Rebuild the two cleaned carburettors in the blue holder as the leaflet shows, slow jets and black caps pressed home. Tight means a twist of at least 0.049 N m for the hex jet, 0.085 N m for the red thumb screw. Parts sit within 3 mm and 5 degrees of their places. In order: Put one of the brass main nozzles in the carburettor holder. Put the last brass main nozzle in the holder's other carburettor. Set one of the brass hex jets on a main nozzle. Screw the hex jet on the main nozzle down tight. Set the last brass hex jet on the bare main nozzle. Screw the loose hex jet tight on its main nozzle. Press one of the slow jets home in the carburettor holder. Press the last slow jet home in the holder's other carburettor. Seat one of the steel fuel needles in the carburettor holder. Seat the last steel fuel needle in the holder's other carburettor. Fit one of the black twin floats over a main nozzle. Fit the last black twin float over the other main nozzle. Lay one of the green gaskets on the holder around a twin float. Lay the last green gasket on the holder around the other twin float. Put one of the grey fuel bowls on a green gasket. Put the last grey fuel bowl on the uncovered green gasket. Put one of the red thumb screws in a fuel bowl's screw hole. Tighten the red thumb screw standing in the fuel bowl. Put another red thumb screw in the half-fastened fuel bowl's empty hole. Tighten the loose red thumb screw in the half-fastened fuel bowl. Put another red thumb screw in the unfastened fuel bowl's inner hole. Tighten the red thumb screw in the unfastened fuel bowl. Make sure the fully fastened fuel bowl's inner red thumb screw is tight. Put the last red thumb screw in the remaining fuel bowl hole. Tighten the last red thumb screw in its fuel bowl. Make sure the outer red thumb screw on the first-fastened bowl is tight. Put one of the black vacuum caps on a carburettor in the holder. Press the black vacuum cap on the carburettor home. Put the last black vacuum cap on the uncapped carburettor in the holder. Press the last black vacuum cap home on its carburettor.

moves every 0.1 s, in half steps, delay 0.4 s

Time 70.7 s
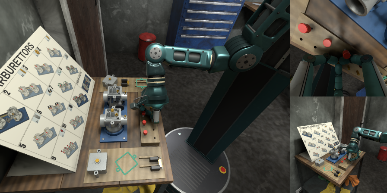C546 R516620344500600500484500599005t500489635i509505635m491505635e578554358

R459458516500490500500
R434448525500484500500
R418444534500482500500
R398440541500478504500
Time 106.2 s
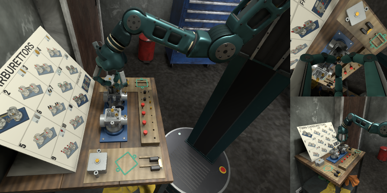C546 R478596359500600500597500525017t500483636i514508636m485508636e560548359

R540504492501466498500t500502499i497498499m503498499
R563520488500448500500t500499501i501501501m500500501
R582534483500432500500
R601554480500416500500t500499501
R608568478501406498500
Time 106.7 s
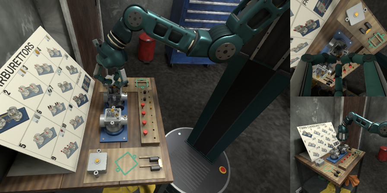C546 R480594359500600500595500532013t500485636i512507636m487508635e563549359

R599566479498414499500
R580556483498430499500
R556540488500450500500
R539528494501466498500
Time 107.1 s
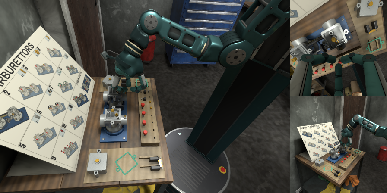C546 R495600356500600501573500568013t500485636i513507636m487507636e573553360

R520514497501482498500
hold
hold
hold
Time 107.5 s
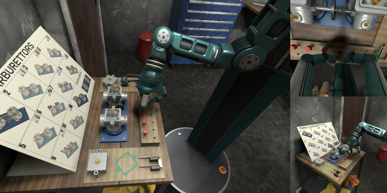C546 R513612352499600500528500596013t500485637i513508636m487507636e584555359

hold
hold
hold
R500514500
R500526500
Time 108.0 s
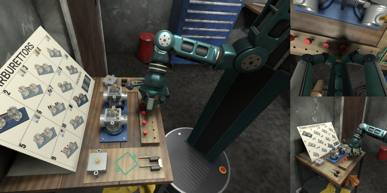C546 R515614352500600500523500597013t500485637i513508636m487507636e584556359

R500530500
R500526500
R500516500
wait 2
Rt500503500i498499501m502499501
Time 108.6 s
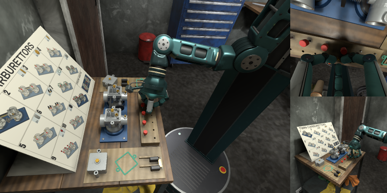C546 R515618352500600500523500597013t500485637i513508636m487507636e584555359

Rt500505500i496498501m504498501
Rt500505500i496498500
Rt500505500i495497500m505497500
Rt500505500i495497500m505497500
Rt500500499i499499499m501499499
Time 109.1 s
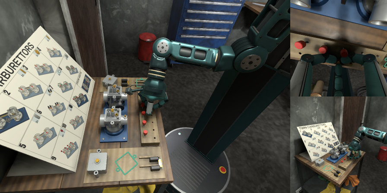C546 R515620352500600500523500597011t500486637i513507637m488507637e584555359

Rt500502497i497498496m504498496
Rt500503496i495497494m506497494
R500500500
R500492500t500503498i495497497m505497496
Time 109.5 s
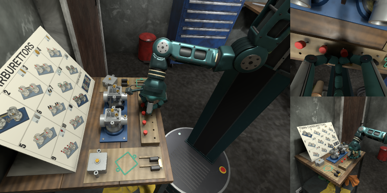C546 R515620352500600500523500597003t500491638i509505638m491505638e584555359

R500484500
R500468500
R500452500
R500430500
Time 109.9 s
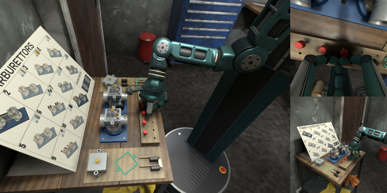C546 R515620352500600500523500597002t500491636i508505636m492505636e584555359

R496414499500498500500
R479412487500486500500
R460422476500474500500
R436442461501460498500
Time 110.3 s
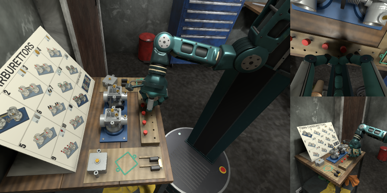C546 R515612352500600500523500597002t500491636i508505636m492505636e584556359

R415462453499448497500
R401486445499440497500
R394502441500434500500
R403508442500438500500
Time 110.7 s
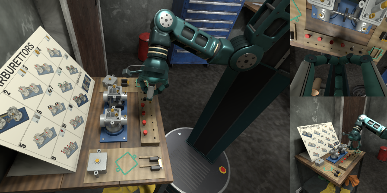C546 R510595349499600500511500599002t500491636i508505636m492505636e573553359

R415506449499446502500
R438504462499458502500
R457504472499470502500
R476502484500482500500
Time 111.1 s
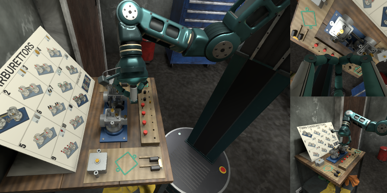C546 R490593338500600501468499595002t500491636i508505636m492505636e546540355

hold
R498500499
hold
hold
